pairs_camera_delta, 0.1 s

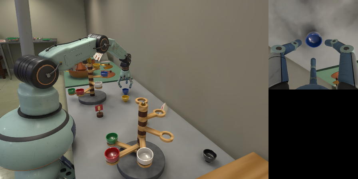R -72 -37 1361, -1 83 55, -81 -33 49, 74, tips 0 -45 147, 39 22 146, -39 22 147. Base. Camera 595, 2 -92 -40

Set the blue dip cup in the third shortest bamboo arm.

position x=-2 y=+15 z=+5 rotation rx=+0.3 ry=+0.1 rz=-0.3 grip=+1 thumb thumb_x=+0 thumb_y=-1 thumb_z=+0 index index_x=+1 index_y=+0 index_z=+0 middle middle_x=+0 middle_y=+0 middle_z=+0 | base forward=+0 left=+0 turn_left=+0.0
